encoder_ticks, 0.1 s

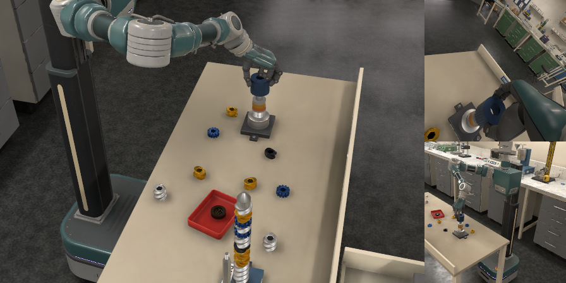R joints 104 32 -114 113 -123 50 -110, 525 21 951, 1 1 -100, 88 47 2, 47, tips 15 15 124, 24 78 125, 6 77 125, -10 43 56, -22 42 51. Torso joints 690. Base. Camera 852 -1353 1919, -25 72 -65, 95 32 -1
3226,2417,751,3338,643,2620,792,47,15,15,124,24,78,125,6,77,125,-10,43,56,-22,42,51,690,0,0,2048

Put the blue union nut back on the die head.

3221,2421,751,3339,637,2615,795,32,17,42,118,23,64,123,6,63,121,-10,43,56,-22,42,51,690,0,0,2048
